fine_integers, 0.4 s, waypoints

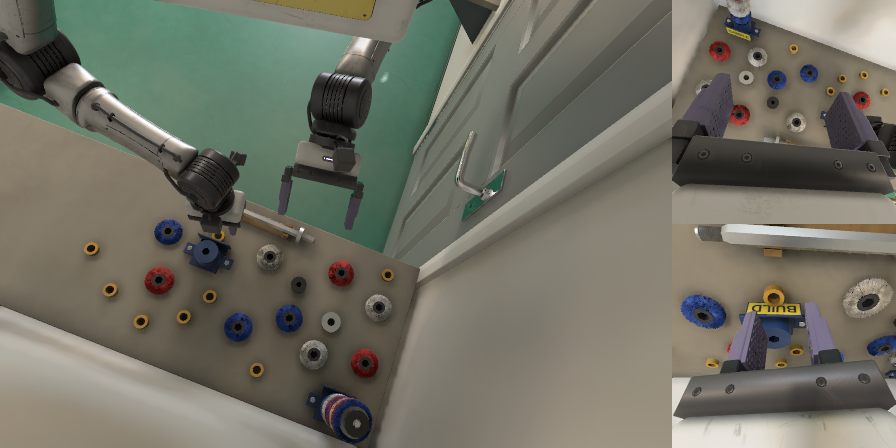R 192 -97 74, 6 -1 -100, 4 100 0, 40. L 223 81 267, 83 -8 -55, -9 -100 0, 94. Base. Camera 459 55 841, -36 9 -93, -9 99 13
19182,-9658,7429,630,30783,-59,4016,22270,8123,26654,27199,-1195,14740,9400,0,0,0

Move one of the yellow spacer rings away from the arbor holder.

18886,-10772,5451,4075,31145,47,4016,22278,8127,26651,27199,-1197,14744,9400,-18,5,-1
